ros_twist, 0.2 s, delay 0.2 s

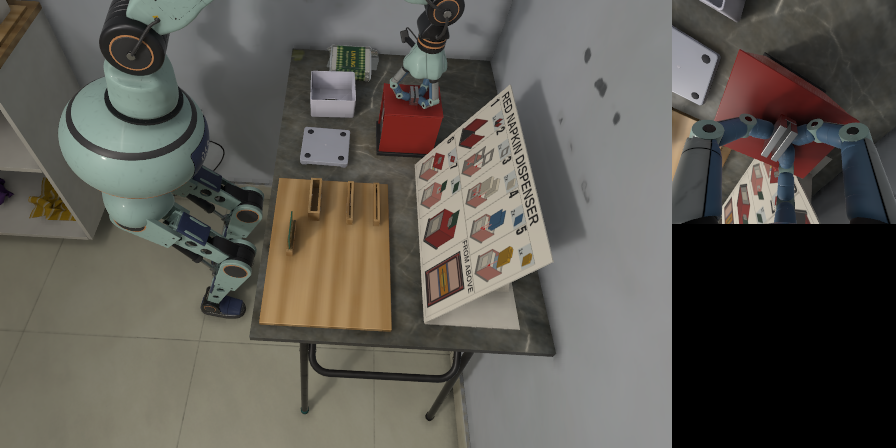R 550 68 136, -3 1 -100, 100 2 -3, 17, tips 0 -20 132, 11 10 130, -11 10 130. Base. Camera 373 -838 901, 1 57 -82, 100 5 4

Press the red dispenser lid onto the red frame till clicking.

twist: {linear: {x: -0.002, y: 0.002, z: -0.019}, angular: {x: 0.00, y: 0.00, z: 0.00}}
gripper: {position: 0.002}
thumb: {thumb_x: 0.000, thumb_y: 0.000, thumb_z: 0.000}
index: {index_x: 0.000, index_y: 0.000, index_z: 0.000}
middle: {middle_x: 0.000, middle_y: 0.000, middle_z: 0.000}
cmd_vel: {linear: {x: 0.000, y: 0.000}, angular: {z: 0.00}}
